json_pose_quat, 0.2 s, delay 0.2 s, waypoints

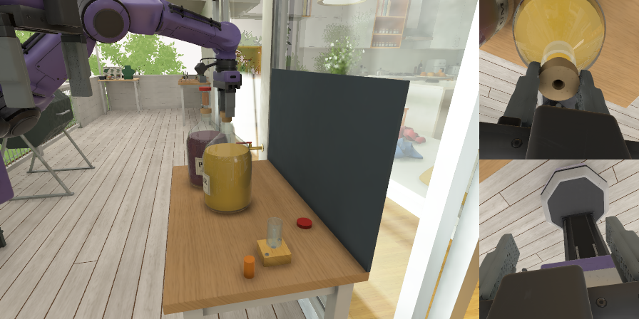R 353 67 434, 0 0 -100, 0 -100 0, 94. L 490 577 322, 0 0 -100, 57 -82 0, 40. Base. Camera 643 -264 474, -12 93 -34, 99 13 0
{"right": {"position": [0.353, 0.067, 0.434], "rotation": [0.000, -1.000, 0.000, 0.000], "gripper": 0.094}, "left": {"position": [0.490, 0.577, 0.322], "rotation": [0.002, 0.955, 0.296, 0.000], "gripper": 0.040}, "base": [0.000, 0.000, 0.000]}

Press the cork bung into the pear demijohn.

{"left": {"position": [0.490, 0.577, 0.303], "rotation": [0.002, 0.955, 0.296, 0.001], "gripper": 0.030}}
